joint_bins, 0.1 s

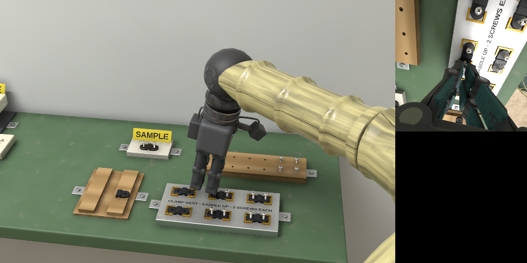R joints 102 27 76 85 -72 -76 -45, 826 -5 847, -4 17 -99, -98 -18 0, 7. Torso joints 497. Camera -6 -358 1533, 77 34 -54, 41 -91 0

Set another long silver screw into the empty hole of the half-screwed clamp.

132 128 123 130 125 134 166 9 128
